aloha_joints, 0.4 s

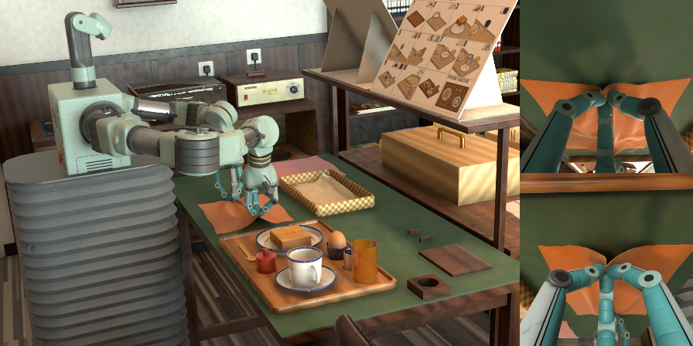R joints 93 73 -98 119 -108 88 52, 395 -319 38, 1 25 -97, -84 53 13, 0, tips 0 -9 145, 7 5 145, -4 2 144. L joints 74 5 -80 105 -138 105 91, 392 -117 17, -1 -26 -97, 89 44 -13, 0, tips 0 9 147, 6 -6 147, -4 -5 148. Torso joints 245. Base. Camera -202 -2000 702, 32 90 -30, 93 -36 -6
[1.299, 0.092, -1.399, 1.834, -2.405, 1.832, 1.587, 0.00, 0.000, 0.009, 0.147, 0.006, -0.006, 0.147, -0.004, -0.005, 0.148, 1.626, 1.271, -1.710, 2.083, -1.884, 1.543, 0.905, 0.00, 0.000, -0.009, 0.145, 0.007, 0.005, 0.145, -0.004, 0.002, 0.144, 0.245, 0.000, 0.000, 0.000]

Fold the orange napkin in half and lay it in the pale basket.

[1.304, 0.087, -1.397, 1.827, -2.398, 1.836, 1.584, 0.05, 0.000, -0.007, 0.139, -0.011, 0.006, 0.135, 0.014, 0.008, 0.134, 1.626, 1.272, -1.710, 2.083, -1.884, 1.544, 0.904, 0.00, 0.000, -0.005, 0.143, 0.002, 0.002, 0.142, -0.002, 0.001, 0.143, 0.245, 0.000, 0.000, 0.000]
